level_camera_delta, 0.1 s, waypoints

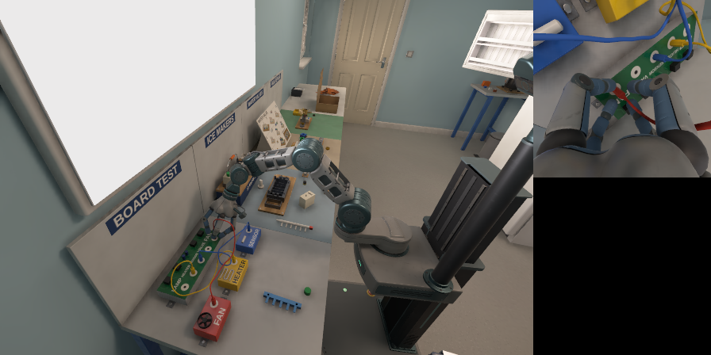R -195 751 687, -37 85 -37, -92 -38 6, 33, tips 0 -27 157, 25 0 156, 0 25 157, -25 0 156. Base. Camera 824, 1 57 82, 100 -2 0

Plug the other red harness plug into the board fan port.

R507491507499500500510t500497500i505500501m500506501r494500501 B501500500
